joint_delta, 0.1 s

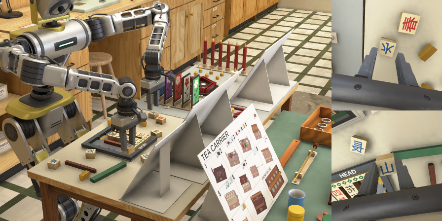R joints 97 26 -110 77 -80 75 50, 524 -143 79, 0 0 -100, -3 -100 0, 31. L joints 107 56 -124 123 -93 68 67, 356 227 57, 0 0 -100, 3 -100 0, 35. Torso joints 378. Base. Camera 1509 -1317 879, -53 75 -40, 82 58 0

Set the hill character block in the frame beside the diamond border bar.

R506492499586483488554492 B500500500
